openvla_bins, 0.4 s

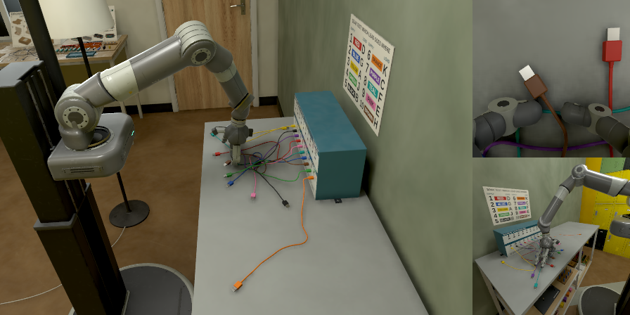R -14 7 1581, -12 81 57, -11 -59 80, 18, tips 0 -22 158, 30 124 158, 0 20 160, -30 122 158. Base. Camera 893, -5 -83 -55

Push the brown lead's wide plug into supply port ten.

127 124 126 128 128 128 30 128 130 128 128 128 128 128 126 128 128 126 131 128 128 128
